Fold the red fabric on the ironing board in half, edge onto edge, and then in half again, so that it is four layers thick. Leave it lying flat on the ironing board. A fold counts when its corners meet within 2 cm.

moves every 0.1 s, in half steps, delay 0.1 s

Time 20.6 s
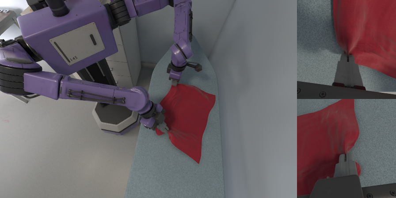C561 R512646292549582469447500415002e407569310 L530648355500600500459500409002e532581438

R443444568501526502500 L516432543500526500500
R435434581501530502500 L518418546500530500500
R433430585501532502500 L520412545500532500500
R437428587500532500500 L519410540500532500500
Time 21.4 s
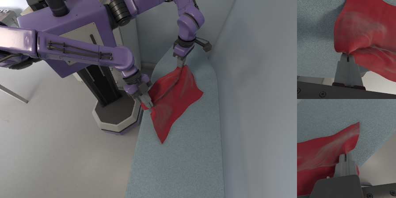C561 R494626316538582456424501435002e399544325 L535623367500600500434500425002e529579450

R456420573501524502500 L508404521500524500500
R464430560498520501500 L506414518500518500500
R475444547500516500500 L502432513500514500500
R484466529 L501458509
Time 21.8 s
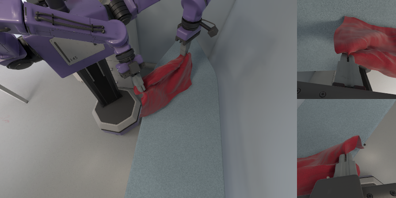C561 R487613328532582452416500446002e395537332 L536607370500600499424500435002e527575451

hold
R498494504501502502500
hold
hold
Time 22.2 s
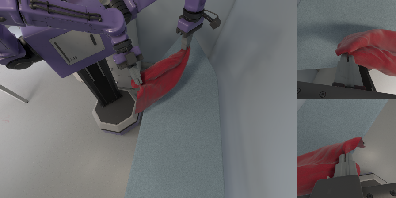C561 R486611329531582451415500447002e394536333 L536605371500600500423500436002e527574451

L500498500
hold
hold
hold
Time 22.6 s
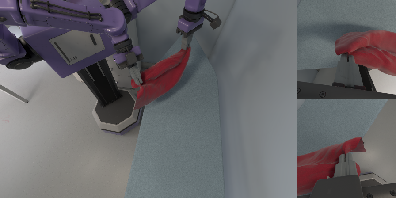C561 R486610330530582451415500448002e395536333 L537604371500600500423500436002e527574451

hold
hold
hold
hold
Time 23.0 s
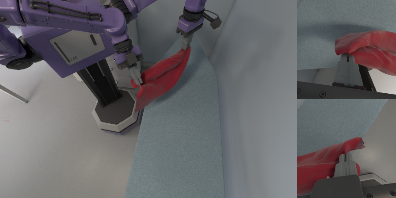C561 R487610330530582451415500448002e395536333 L537604371500600500423500436002e527574451

hold
R502504496 L502498496
R505510494 L504496492
R509520491 L508496487
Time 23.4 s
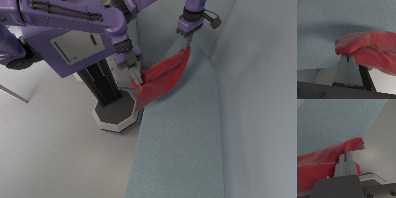C561 R487611329530582451415500448002e395537333 L537604371500600500423500436002e527574450

R512528489 L510498486e504496485
R514540488 L510502483
R515550487 L510510483500502500500
R516560484 L513530481
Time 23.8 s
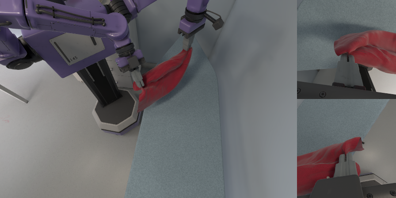C561 R489616327530582451415500448002e398539332 L538604368500600500423500436002e528573448

R519568479e534528496 L519552474
R529570465 L531568464
R540570449 L541574451
R551560434 L555574439
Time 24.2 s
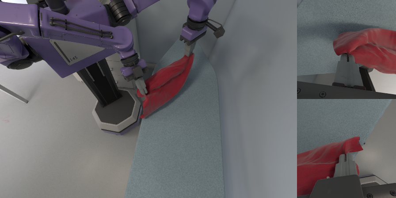C561 R493627323530582451415500448002e404545331 L542613363500600500423500436002e529574444

R557548428 L561574430
R553538430 L558578434
R545532439 L551586444
R528526460e518540477 L532596465
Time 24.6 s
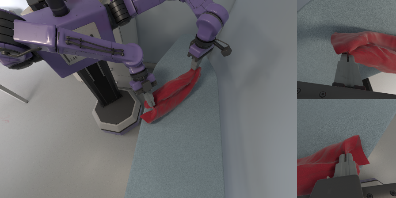C561 R501635312530582452415500448002e410553327 L551626353500600501423500436002e531574434

R510520480e508528480 L514604485
R492524499e500514483 L492602503
R479530508 L475592513
R471532511 L464566516
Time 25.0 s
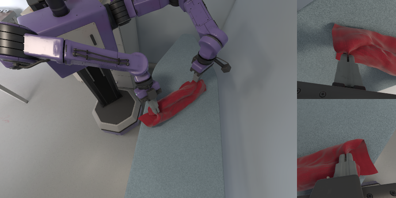C561 R502638309530582452415500448002e411557324 L553640351500600500423500436002e532579432

R469528508 L462544515
R476518505 L471522511
hold
hold
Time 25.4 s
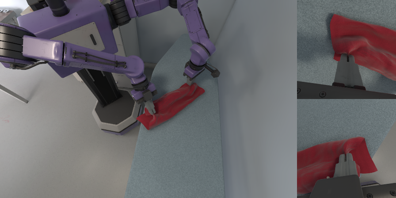C561 R498642311530582451415500447002e410556323 L547648353500600500423500436002e532581435

R498500501
hold
hold
hold
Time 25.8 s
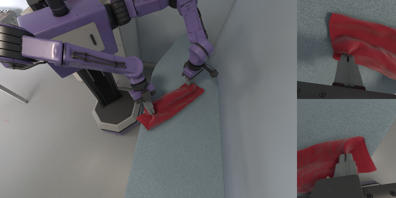C561 R498643311530582451415500448002e410556323 L547648353500600500423500436002e532581435

hold
R486506508500506500500 L488506501500506500500
R473514514500514500500 L478512503500512500500
R474530509500514500500 L476522505500514500500
R489542498e514524495 L482528503
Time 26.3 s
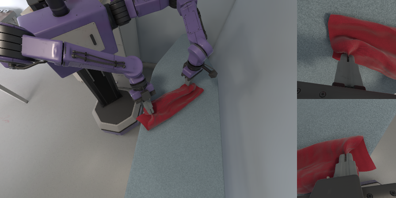C561 R496644312528582450413500451002e410555324 L545649354500600500421500439002e532581436

R504550485500506500500e516544481 L493534500500506500500
R512552479e518548480 L499536496
R514546478e516546481 L502536496
R510538483e511536485 L500530497
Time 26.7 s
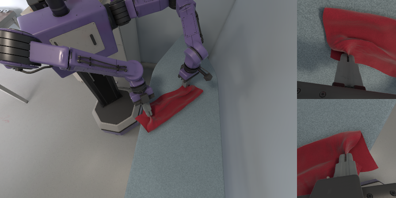C561 R496651310526582449411500454002e412562322 L544654354500600500419500442002e533583435

R503524490e504528482 L501520502
R497512492500500500513e497518482 L503510505500500500513
R491504491e491506484 L507504507
R487502492500500500514e491500487 L511504509500500500514
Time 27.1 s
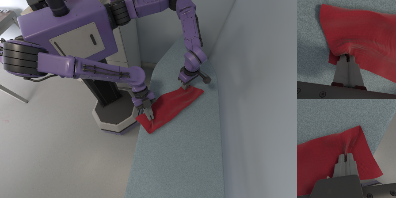C561 R496655308526582449411500454015e413566319 L544657354500600500419500442015e533584435

R486502490 L514504510
R484502492500500500515 L517502510500500500515
R484502492 L517502510
R484504492 L514502510
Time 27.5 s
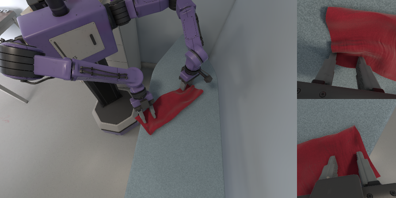C561 R494655307527582449411501454044e411565317 L546657355500600500419500442044e533584436

L510502507
hold
hold
hold
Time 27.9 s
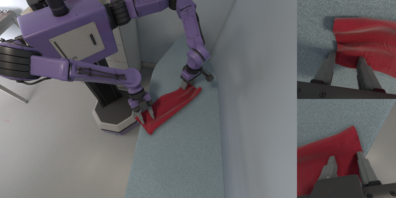C561 R493655306527582449411501454043e410564317 L548657356500600499419500442044e533584437

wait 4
R494486499 L500488500
R490470500 L500474500
R488452501 L500460500
R487448502 L500454500
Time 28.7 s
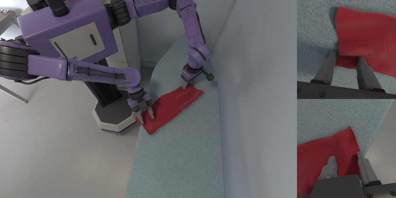C561 R492652306527582449411500454044e408562316 L548654356500600500419500442044e532583438

R490460503 L500466500
R494478502 L500480500
hold
hold
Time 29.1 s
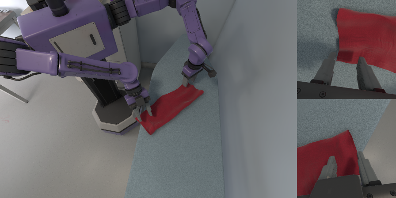C561 R491647307527582449411500454044e406559316 L548650356500600500419500442044e532582438

hold
hold
R485488486501498502500 L481488491502502496500
R469476470501494502503 L463474479501504492500
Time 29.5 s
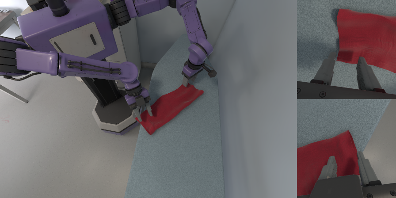C561 R490646306526582449411500454045e406558316 L547649356501600500418501442044e532582438

R447458447504492502500 L436458465501506484500
R428448431505488504503 L413444454502508479500
R416440420508488504500 L398440447501508474500e496462449
R411442416507486507500 L392440445502510472503e492456434
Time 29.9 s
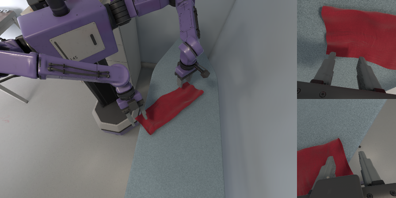C561 R479638295528584453414500448050e393553309 L534641349512599501417511446045e532577433

R410446415507486507500 L391448443502510469500
R411450413507486507504 L389454441504512468500
R409454413506486505500 L387464441504512465500
R407456411508486504500 L384472440505514462500
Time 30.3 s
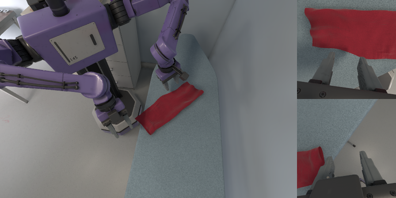C561 R465630282529587459419499441054e374550303 L516634340530595501417527451047e529569419

R406460410506486505500 L384486440504514460500
R406462410509486506505 L384496440503516459503
R406466410507486507500 L385508439503516459500
R407470411507486507500 L387516441503516456500
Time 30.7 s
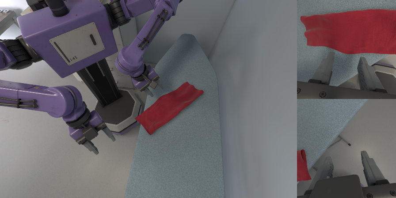C561 R450624267529589465424500435059e356552299 L498633330552586500422547459050e519560397

R420476422506488505500 L388522442503516456500
R436482438505490504500 L392526445505516455500
R461490462 L401530448503516456500
R480496482501496502500 L413534454503516456500
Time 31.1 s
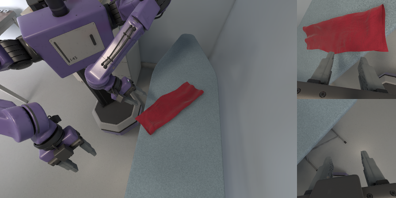C561 R440621258530591470427501431059e345555299 L483636322569572497431564466050e498558376

L430538464503518456503
R500498500 L445540471503518456500
L463544475505518455500
L477546477504516458500e406550454
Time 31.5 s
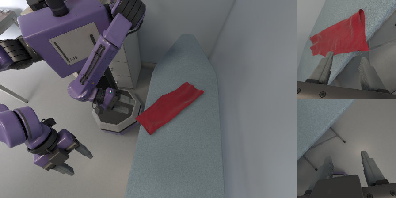C561 R439621257529591470428500431059e344555299 L473643317584554491446580473053e477562364

L487536485502512469500e456556465
Le507556478
Le538550488
Le550548494
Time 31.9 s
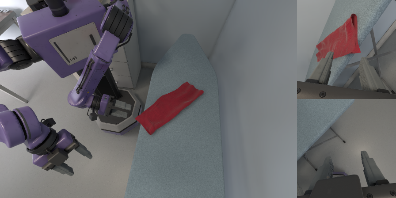C561 R439621257529591470428500431059e345555299 L471647315590542488457587476053e473570359

Le547546496
L502510496500502493500e524546493
L504532488502506479500e486552483
L504550482504510470503
